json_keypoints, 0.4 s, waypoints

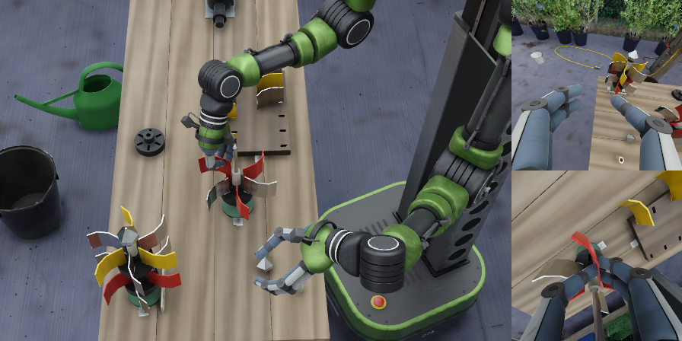R 551 -93 159, -14 -2 -99, -77 -62 13, 0, tips 0 -5 144, 12 8 146, -12 8 146. L 622 303 373, 78 -28 -56, -34 -94 0, 40, tips 0 29 145, 12 -28 147, -12 -28 147. Base. Camera 873 844 1543, -23 -52 -82, -91 41 -1
{"right": {"points": [568.2, -89.9, 277.8, 558.9, -86.6, 157.7, 543.5, -99.0, 160.3], "thumb": [0.0, -5.3, 144.2], "index": [11.5, 7.9, 146.1], "middle": [-11.5, 7.8, 146.2]}, "left": {"points": [528.8, 336.6, 440.5, 612.0, 274.5, 373.2, 632.4, 330.9, 373.1], "thumb": [0.0, 28.7, 145.4], "index": [11.5, -28.4, 146.6], "middle": [-11.5, -28.3, 146.9]}, "base": [0.0, 0.0, 0.000]}

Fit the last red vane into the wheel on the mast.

{"right": {"points": [571.6, -79.2, 277.0, 565.4, -79.9, 156.7, 549.9, -92.2, 159.2], "thumb": [0.0, 18.1, 129.7], "index": [11.5, -13.3, 134.8], "middle": [-11.5, -13.3, 134.9]}, "left": {"points": [529.5, 337.4, 440.6, 612.3, 275.1, 373.3, 632.6, 331.0, 372.8], "thumb": [0.0, 28.0, 145.2], "index": [11.5, -28.4, 146.5], "middle": [-11.5, -27.7, 147.1]}, "base": [-0.1, -0.4, 0.000]}
